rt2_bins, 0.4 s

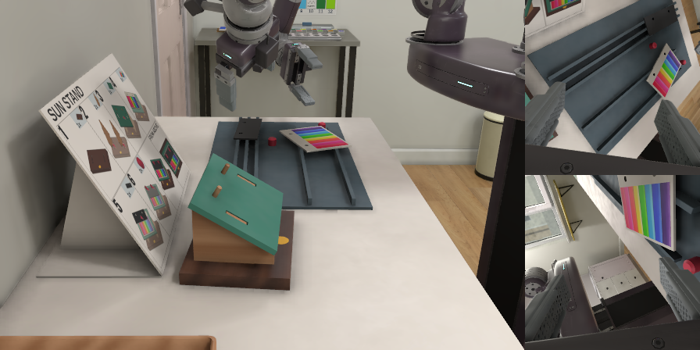R 321 -298 123, -15 93 -33, 1 -33 -94, 94. L 587 93 231, -16 -61 -78, -75 -44 49, 94. Base. Camera 826 981 443, -26 -89 -38, -96 28 1

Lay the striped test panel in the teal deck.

0 132 125 120 158 126 119 0 128 128 128 128 128 128 0 128 128 128
